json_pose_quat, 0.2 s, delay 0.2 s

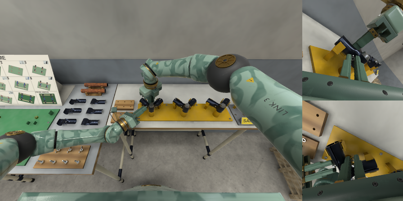R 539 0 84, 0 -1 -100, 64 -77 1, 9. L 493 41 74, 70 -71 -1, -57 -57 59, 9. Base. Head 0 50. Camera 123 -1 585, 64 0 -77, 0 -100 0
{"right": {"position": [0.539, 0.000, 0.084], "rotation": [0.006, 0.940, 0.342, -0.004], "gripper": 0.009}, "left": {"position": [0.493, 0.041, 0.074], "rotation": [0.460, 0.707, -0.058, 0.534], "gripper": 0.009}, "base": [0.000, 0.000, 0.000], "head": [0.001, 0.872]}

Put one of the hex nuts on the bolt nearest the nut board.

{"right": {"position": [0.535, 0.004, 0.084], "rotation": [0.001, 0.939, 0.343, -0.006], "gripper": 0.000}, "left": {"position": [0.495, 0.038, 0.073], "gripper": 0.000}}
